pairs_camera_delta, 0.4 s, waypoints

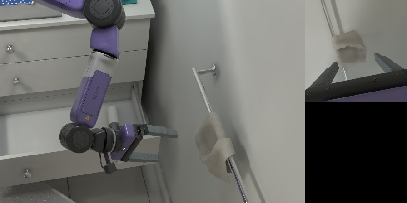R 29 128 1322, 87 13 47, -44 64 63, 110. Camera 2180, 9 -64 -76

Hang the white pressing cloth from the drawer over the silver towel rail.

position x=-6 y=+0 z=-2 rotation rx=+0.0 ry=-0.5 rz=+0.1 grip=+1
